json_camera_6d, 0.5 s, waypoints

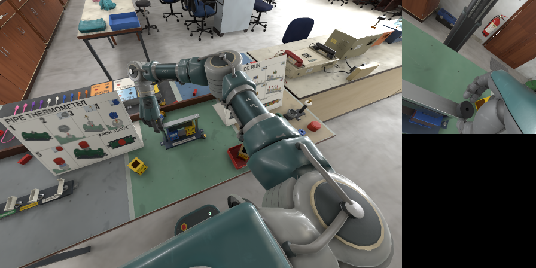R -187 -42 607, -1 54 84, 21 82 -53, 35, tips 15 22 124, 23 72 125, 7 73 125, -10 41 64, -22 40 58. Base. Head -24 57. Camera 656, 0 -54 -84
{"arm": {"position": [-0.187, -0.042, 0.607], "rotation": [0.977, -0.176, 0.123, 0.215, 0.822, -0.527], "gripper": 0.035, "thumb": [0.015, 0.022, 0.124], "index": [0.023, 0.072, 0.125], "middle": [0.007, 0.073, 0.125], "ring": [-0.010, 0.041, 0.064], "little": [-0.022, 0.040, 0.058]}, "base": [0.000, 0.000, 0.000], "head": [-0.420, 1.000]}

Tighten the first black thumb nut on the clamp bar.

{"arm": {"position": [-0.187, -0.043, 0.607], "rotation": [0.243, -0.822, 0.514, 0.970, 0.205, -0.131], "gripper": 0.035, "thumb": [0.015, 0.021, 0.124], "index": [0.023, 0.072, 0.125], "middle": [0.007, 0.072, 0.125], "ring": [-0.010, 0.040, 0.065], "little": [-0.021, 0.039, 0.058]}, "base": [0.000, 0.000, 0.000], "head": [-0.419, 1.000]}
